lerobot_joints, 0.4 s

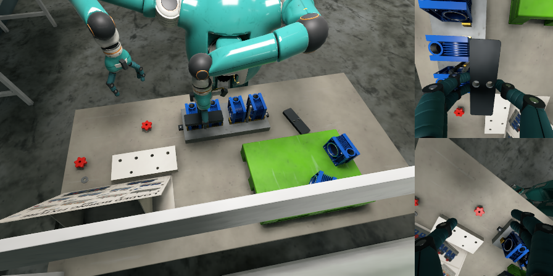R joints 69 113 -48 129 112 -85 -102, 308 -380 223, 0 0 -100, -77 64 0, 95, tips 0 -57 145, 12 56 147, -12 56 147. L joints 119 24 -90 85 -71 77 93, 419 -88 176, 1 0 -100, 98 19 1, 39, tips 0 27 145, 12 -29 146, -12 -29 146. Torso joints 471. Base. Camera 882 -48 822, -50 -3 -87, -4 100 -1
{"right_j1.pos": 68.7, "right_j2.pos": 113.1, "right_j3.pos": -48.3, "right_j4.pos": 129.0, "right_j5.pos": 111.8, "right_j6.pos": -85.2, "right_j7.pos": -101.9, "right_grip.pos": 76, "right_thumb_x.pos": 0.0, "right_thumb_y.pos": -56.7, "right_thumb_z.pos": 145.3, "right_index_x.pos": 11.5, "right_index_y.pos": 55.8, "right_index_z.pos": 146.8, "right_middle_x.pos": -11.5, "right_middle_y.pos": 55.8, "right_middle_z.pos": 146.7, "left_j1.pos": 118.9, "left_j2.pos": 24.2, "left_j3.pos": -89.8, "left_j4.pos": 85.0, "left_j5.pos": -70.5, "left_j6.pos": 77.2, "left_j7.pos": 92.9, "left_grip.pos": 31, "left_thumb_x.pos": 0.0, "left_thumb_y.pos": 27.2, "left_thumb_z.pos": 144.8, "left_index_x.pos": 11.5, "left_index_y.pos": -29.3, "left_index_z.pos": 146.2, "left_middle_x.pos": -11.5, "left_middle_y.pos": -29.3, "left_middle_z.pos": 146.1, "t1.pos": 471.2, "forward.pos": 0.0, "left.pos": 0.0, "turn_left.pos": 0.0}

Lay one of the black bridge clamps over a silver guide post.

{"right_j1.pos": 68.7, "right_j2.pos": 112.9, "right_j3.pos": -48.3, "right_j4.pos": 129.0, "right_j5.pos": 111.7, "right_j6.pos": -85.2, "right_j7.pos": -101.8, "right_grip.pos": 76, "right_thumb_x.pos": 0.0, "right_thumb_y.pos": -57.2, "right_thumb_z.pos": 145.4, "right_index_x.pos": 11.5, "right_index_y.pos": 56.6, "right_index_z.pos": 146.7, "right_middle_x.pos": -11.5, "right_middle_y.pos": 56.6, "right_middle_z.pos": 146.5, "left_j1.pos": 121.3, "left_j2.pos": 25.7, "left_j3.pos": -89.0, "left_j4.pos": 95.6, "left_j5.pos": -69.8, "left_j6.pos": 75.1, "left_j7.pos": 102.8, "left_grip.pos": 19, "left_thumb_x.pos": 0.0, "left_thumb_y.pos": -6.3, "left_thumb_z.pos": 129.9, "left_index_x.pos": 11.5, "left_index_y.pos": -1.6, "left_index_z.pos": 137.2, "left_middle_x.pos": -11.5, "left_middle_y.pos": -2.6, "left_middle_z.pos": 137.3, "t1.pos": 471.5, "forward.pos": 0.0, "left.pos": 0.0, "turn_left.pos": 0.0}
